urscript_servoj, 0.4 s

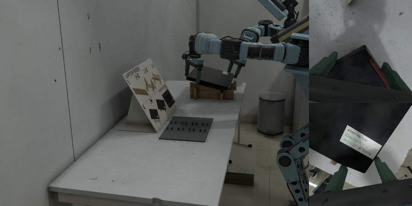R joints 136 44 -107 125 -105 70 -147, 486 -150 88, 32 10 -94, 76 -63 19, 62. L joints 131 33 -95 80 92 -82 99, 638 193 136, 16 -6 -99, 77 -61 16, 101. Torso joints 315. Base. Camera -17 2173 609, 39 -87 -28, -92 -40 -4
servoj([2.3762, 0.7637, -1.8726, 2.1827, -1.8360, 1.2134, -2.5688]) # right
rq_move(111) # right
servoj([2.2843, 0.5777, -1.6533, 1.4013, 1.6044, -1.4290, 1.7315]) # left
rq_move(20) # left
set_torso([0.315])
set_base([0.000, 0.000, 0.0000])

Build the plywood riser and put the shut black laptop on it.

servoj([2.3588, 0.7678, -1.8630, 2.1884, -1.8833, 1.1650, -2.5660]) # right
rq_move(116) # right
servoj([2.2669, 0.5700, -1.6364, 1.4083, 1.6253, -1.4052, 1.7352]) # left
rq_move(27) # left
